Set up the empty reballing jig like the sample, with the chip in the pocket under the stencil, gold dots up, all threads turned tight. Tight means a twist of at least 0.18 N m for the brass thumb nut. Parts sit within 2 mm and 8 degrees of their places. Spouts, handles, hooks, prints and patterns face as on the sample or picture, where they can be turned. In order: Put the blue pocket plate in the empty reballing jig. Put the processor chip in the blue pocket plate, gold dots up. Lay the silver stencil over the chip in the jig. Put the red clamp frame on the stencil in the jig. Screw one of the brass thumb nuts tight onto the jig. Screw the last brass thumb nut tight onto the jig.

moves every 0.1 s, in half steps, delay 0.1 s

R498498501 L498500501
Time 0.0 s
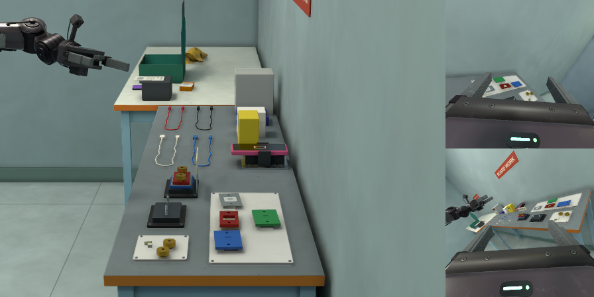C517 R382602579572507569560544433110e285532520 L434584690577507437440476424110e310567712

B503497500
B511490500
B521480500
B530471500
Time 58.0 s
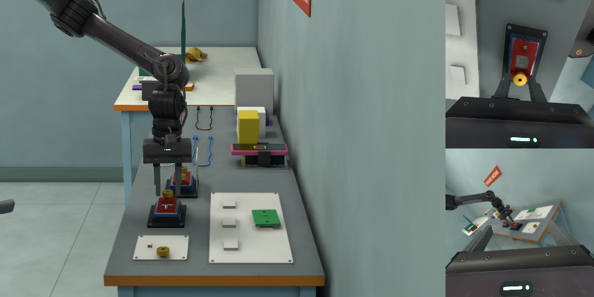C517 R409602535572507569560544433110e312532476 L470654657500600500402499482034e412554694

L497500499500392500500
L500500500502392499500
L498500501502392499500e482526484
L498498501500392500500
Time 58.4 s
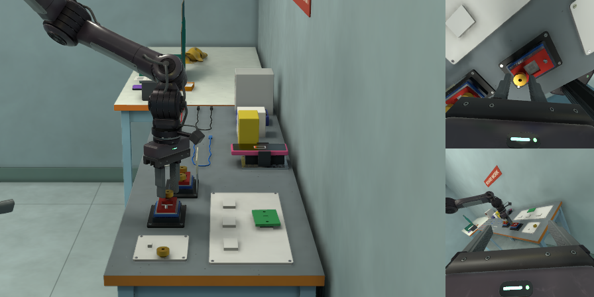C517 R409602535572507569560544433110e312532476 L470655657500600500445500416034e408559692

L498498501500392500500
L498498501500392500500e479528477
L498500501500392500500
L498500501500392500500
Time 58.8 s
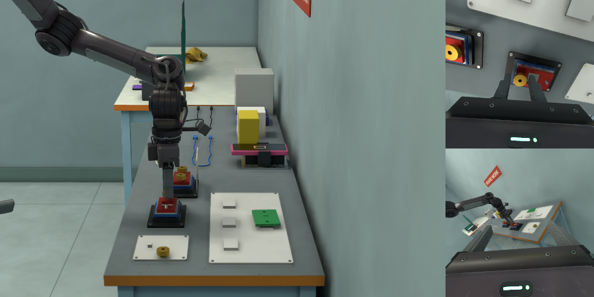C517 R409602535572507569560544433110e312532476 L470654657500600500534500406034e402566687

L498498501500392500500
L498498501500392500500e478528466
L500500500500392500500
L498500501500392500500
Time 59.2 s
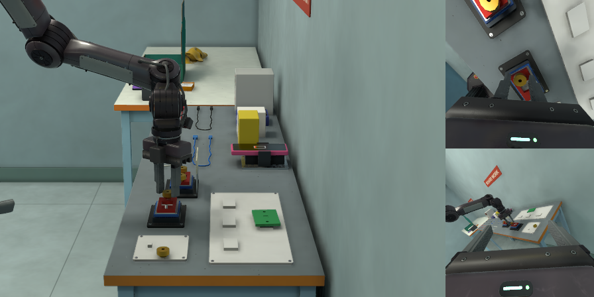C517 R409602535572507569560544433110e312532476 L470654657500600499588500452034e399571682

L498498501500394500500e478528455
L498498501500394500500
L497500499501392502500
L500500500500392500500
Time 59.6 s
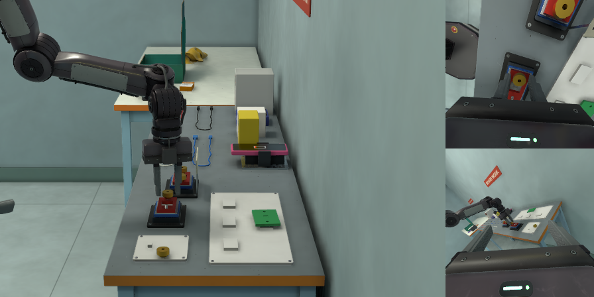C517 R409602535572507569560544433110e312532476 L470654657500600499595500531034e393577673

L500500500500392500500
L498498501500394500500
L498498501500394500500
L498498501502394499500
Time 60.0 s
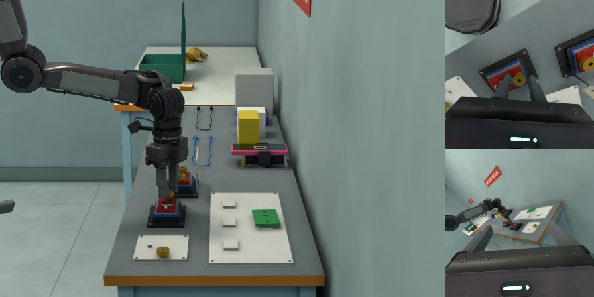C517 R409602534572507569560544433110e312532476 L470655657500600499532501595034e387582659

L498500501500394500500
L498500501500394500500
L499498503500392500500
L501498502500394500500
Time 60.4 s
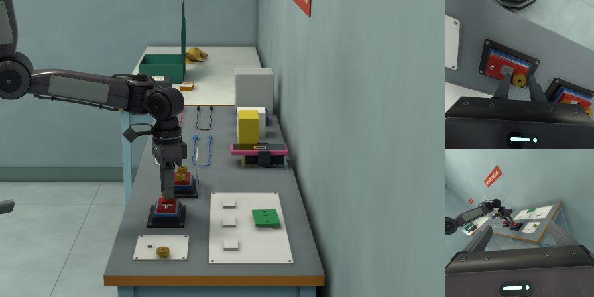C517 R409602534572507569560544433110e312532476 L469655657500600499452500588034e382583652

L501500502500394500500
L498500501500394500500
L498498501500410500500
L499498503502452499500
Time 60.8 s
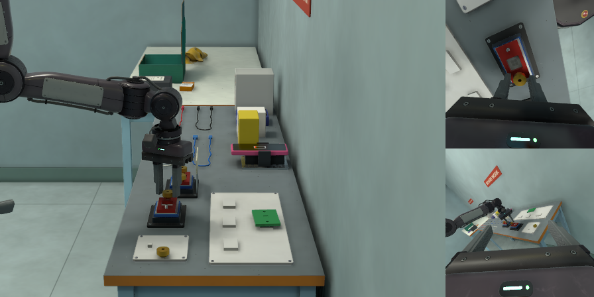C517 R409602534572507569560544433110e312532476 L470655657500600499406500535034e381583648

L499500503502488499500
L499500503500500500500
hold
hold
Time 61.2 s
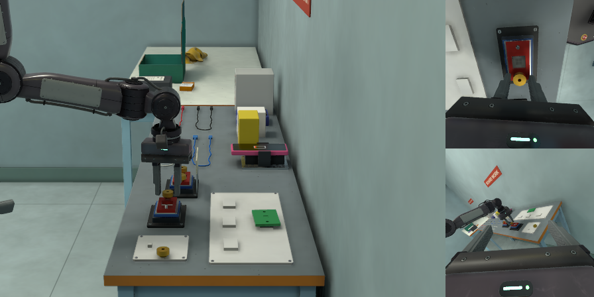C517 R409602534572507569560544433110e312532476 L470654657500600500401500514034e381583647

L498500501500500500466
hold
hold
hold
hold
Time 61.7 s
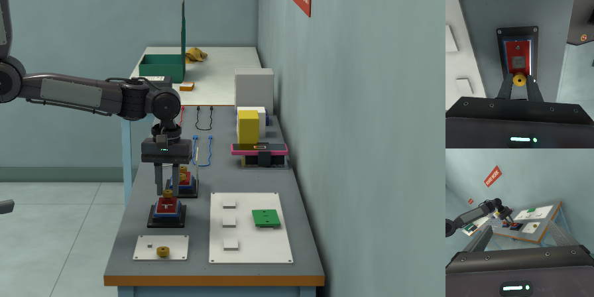C517 R409602534572507569560544433110e312532476 L470655657500600500401500514024e381583647

hold
L499498503500506500500
L498498501500518500500
L498498501500540500500
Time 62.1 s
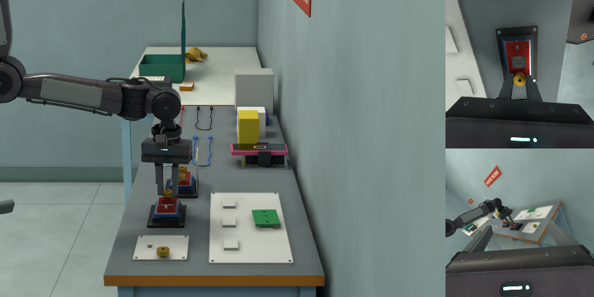C517 R409602534572507569560544433110e312532476 L470655657500600500402500520023e381583648

L500498500500574500500
L500498500500598500500
L500498500500608500500
L498498501500608500500
